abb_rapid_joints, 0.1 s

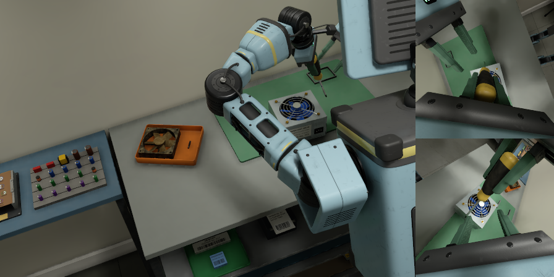R joints 109 28 -78 78 121 -67 76, 563 -16 251, -9 74 -67, 55 60 58, 55. L joints 127 28 -89 91 -72 77 -58, 525 49 282, 6 -35 -93, -84 49 -24, 31. Torso joints 441. Base. Camera -572 575 1235, 69 -10 -71, -26 -96 -13
T_ROB_R: MoveAbsJ [109.0,27.6,-78.0,77.9,120.9,-67.2,76.1], vmax, fine, tool0;
T_ROB_R: g_MoveTo 55.2;
T_ROB_L: MoveAbsJ [126.5,28.1,-89.0,91.2,-71.8,77.2,-58.4], vmax, fine, tool0;
T_ROB_L: g_MoveTo 30.6;
Set_torso [441.4];
Set_base [0.0,0.0,0.0];

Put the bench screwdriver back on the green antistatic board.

T_ROB_R: MoveAbsJ [113.6,26.6,-81.9,74.8,125.9,-69.3,102.0], vmax, fine, tool0;
T_ROB_L: MoveAbsJ [121.9,31.9,-85.8,93.0,-72.9,71.8,-78.7], vmax, fine, tool0;
T_ROB_L: g_MoveTo 0.0;
Set_base [-0.2,0.0,0.0];
